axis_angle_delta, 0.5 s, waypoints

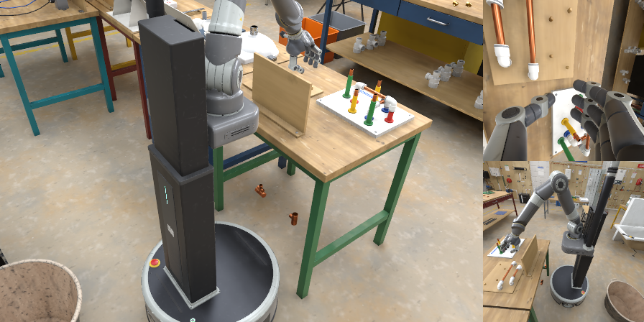R 621 199 179, 48 6 -87, 87 -1 49, 30, tips 0 -28 176, 30 26 178, 0 26 178, -30 25 178. Base. Camera -563 -973 936, 46 64 -62, 82 -58 2

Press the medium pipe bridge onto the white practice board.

position: -7.0 11.7 -4.6; rotation: -0.10 1.00 0.02 35.1; gripper: 3.0; thumb: 0.0 0.0 0.0; index: 0.0 0.0 0.0; middle: 0.0 0.0 0.0; ring: 0.0 0.0 0.0
base: 0.0 0.0 0.0
